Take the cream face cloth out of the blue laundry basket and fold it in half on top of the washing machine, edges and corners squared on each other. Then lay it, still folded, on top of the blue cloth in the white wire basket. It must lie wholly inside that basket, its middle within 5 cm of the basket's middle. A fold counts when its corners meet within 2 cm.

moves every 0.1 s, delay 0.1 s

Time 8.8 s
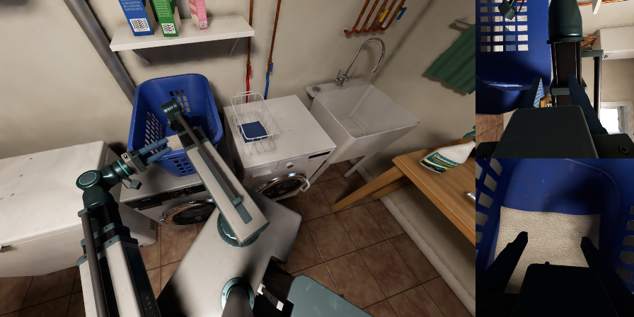C556 R421665415484589543590495543080e446609367 L437614344572508569506400505037e408609281

hold
hold
R500499499
hold
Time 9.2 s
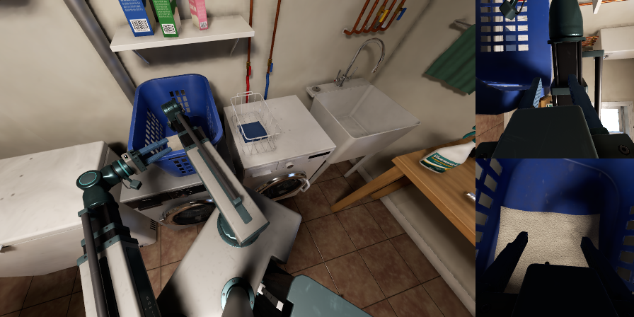C556 R421665415484589543590495543080e446609367 L437615344572508569506400505039e408609280

L500499499
L500501500
L500502500499500501500
L500503501499500501500
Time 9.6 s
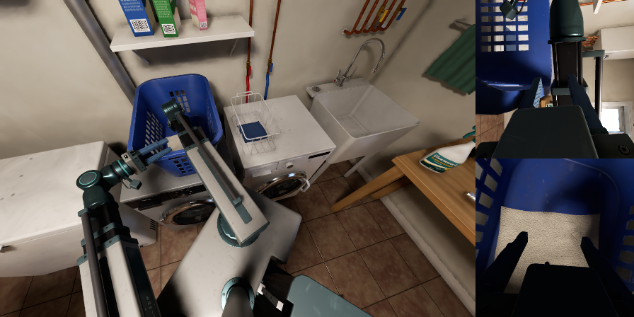C556 R421665415484589543590495543080e446609367 L437615344572509569506400506038e408609281

L500503501499500501500
hold
L500502501
hold
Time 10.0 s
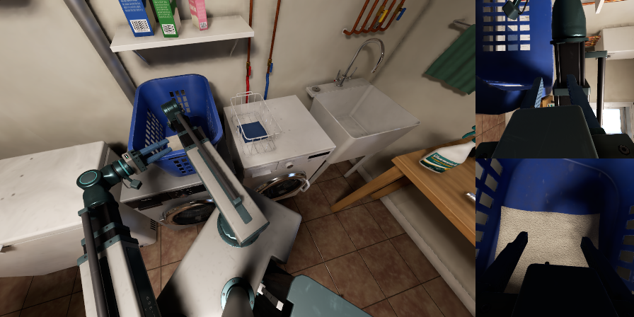C556 R421665415484589543590496543080e445609367 L437615344572510569507400507035e407609281

hold
L501502498
L502503494499500501500
L503504489
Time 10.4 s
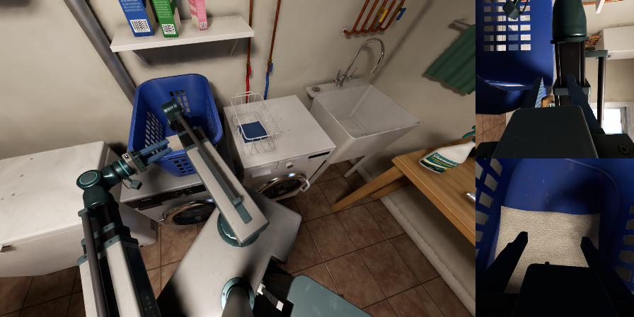C556 R421665415484589543590496543080e445609367 L437616344571510569508401507034e408609281

L504505486498500501500
L505506484498500501500
L505507484497500502500
L505508484497500503500
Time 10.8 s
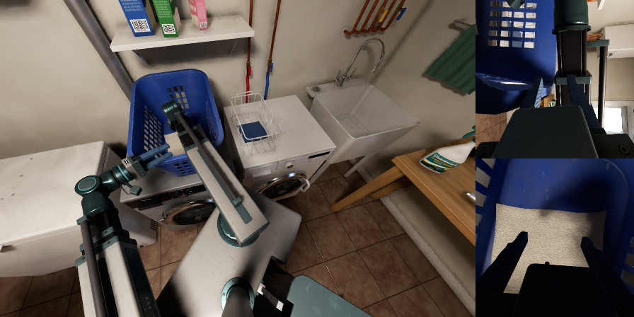C556 R421665415484589543590496543080e446609367 L439616338571511569508401508036e409609276

L505509484497500503500
L505510484497500504500
L505510485497500504500
L504510487497500504500
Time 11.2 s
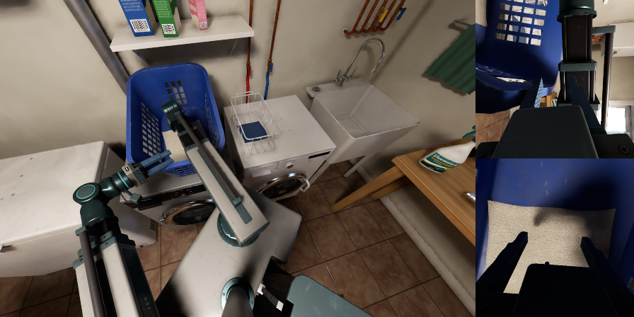C556 R421665415484589543590496543080e446609367 L441619332571515569510401510036e412609271

L503509491497500503500
hold
hold
L500505500
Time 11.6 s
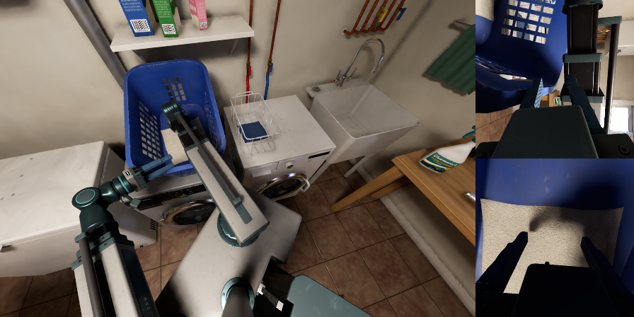C556 R421665415484589543590495543080e446609367 L442620329571517568512401512036e413609267

hold
R500500501
R498501503499500500500
R497502506497501499500
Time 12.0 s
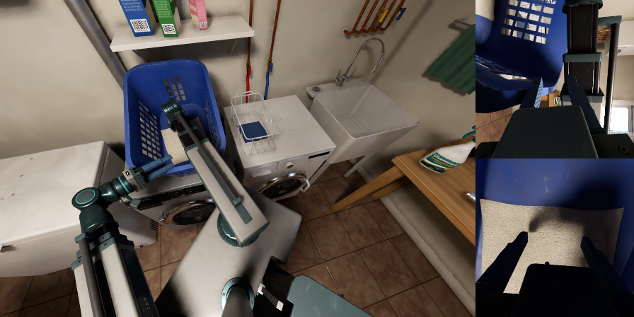C556 R421665415484589543590496543080e445609368 L442620329571517568511401512036e413609267

R495503510496501498500
R493504512495501497500
R493505512493501497500
R495506509491501497500
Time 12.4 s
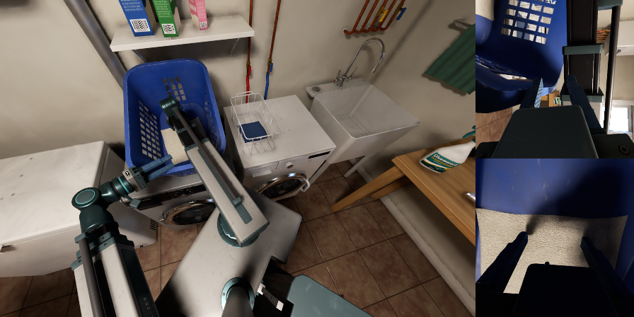C556 R419667419488592537591495542080e442609374 L442620329571517568511401512036e413609267

R498507506489501495500
R499507503488501494500
R499505502490500495500
R500503501492500497500
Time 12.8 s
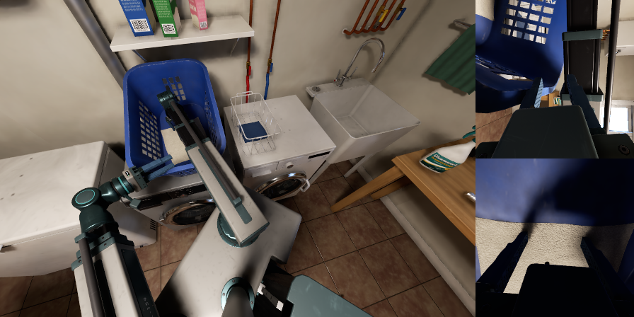C556 R418670421494597523591496541080e436609385 L442620329571517568511401512036e413609267

hold
hold
R500499500500500499500
hold
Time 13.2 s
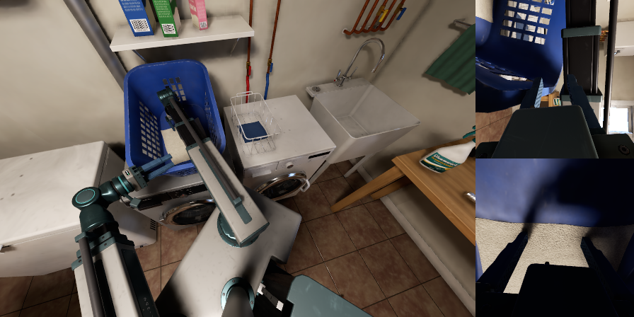C556 R418671421496598518591497542080e434609389 L442620330571516569511401512036e413609267

hold
R500499500500501500500
R500499500500500501500
R500499501500500501500
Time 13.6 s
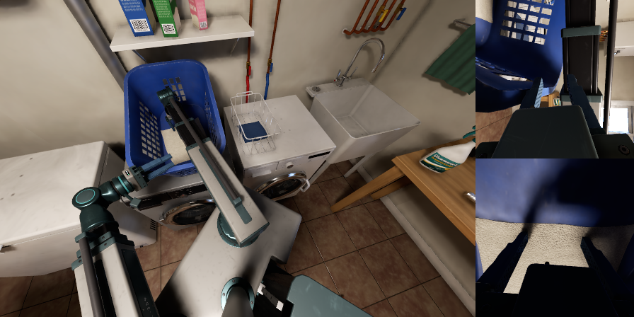C556 R417671421495598517591497542080e434609390 L442619330571516569511401511036e413609267

hold
hold
R500499500500500500500
hold
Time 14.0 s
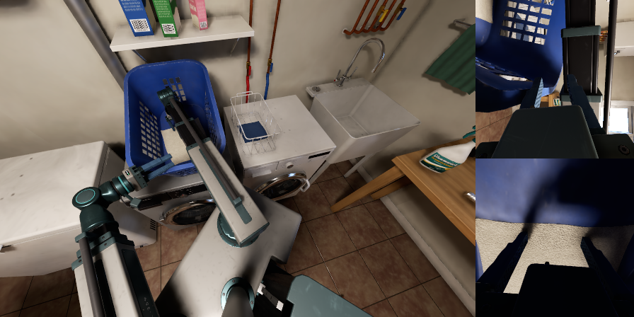C556 R417671421495598517591497542080e435609390 L442619330571516569511401511036e413609267

R501499501500500500500
hold
hold
hold
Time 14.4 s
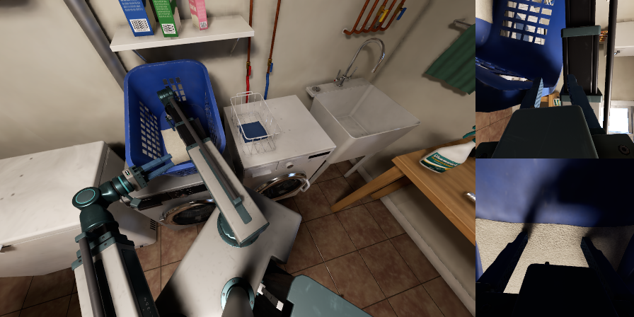C556 R418671421496598517591497542080e434609390 L442619330571516569511401511036e413609267

R500498500501500500490
R500499500501500500490
R500499500500500500490
hold
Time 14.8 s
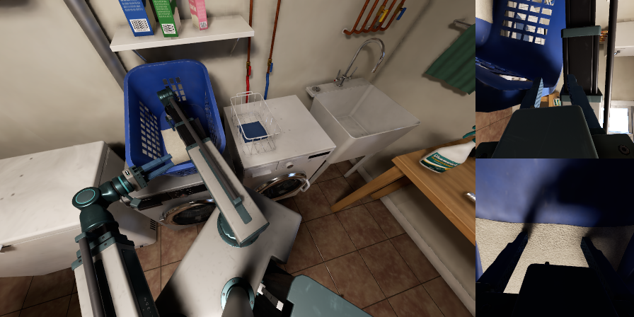C556 R417671421495598517591497542080e434609390 L442619330571516569511401511036e413609267

hold
R500499501500500500490
R500499501500500500490
R500499501500500500490
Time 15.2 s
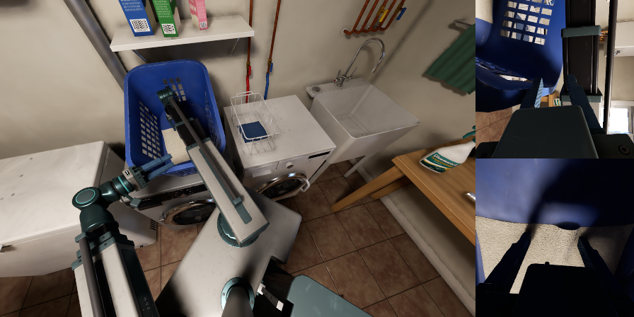C556 R417671421496598517591497542070e434609390 L442619330571516569511401511036e413609267

hold
hold
R501498500501500500490
R501498500501501500490
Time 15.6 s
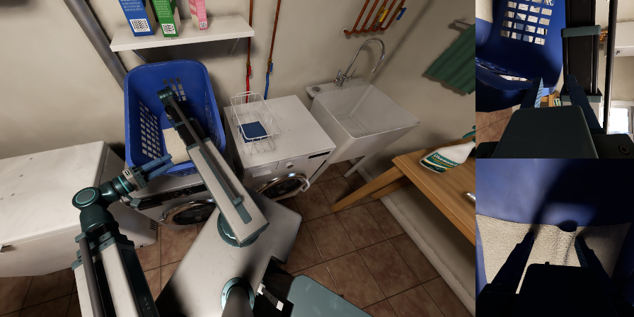C556 R417671422496598517591497542054e434609390 L442619330571516569511401511036e413609267

R500499500500501500490
R500499500500500500490
R501499500500500500490
R501499500500500500490
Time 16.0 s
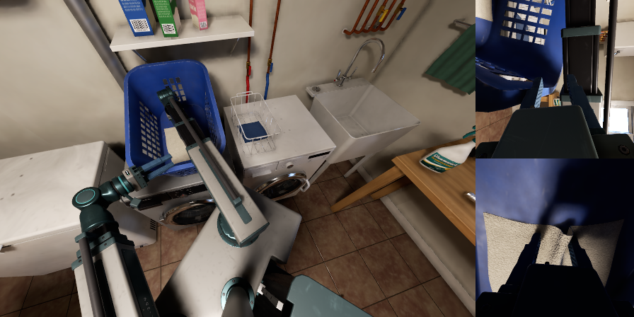C556 R417671421495598517591497542034e434609390 L442619330571516569511401511036e413609267

R500499501500500500490
R500499501500500500490
R500499500500500500490
R500499500500500500490
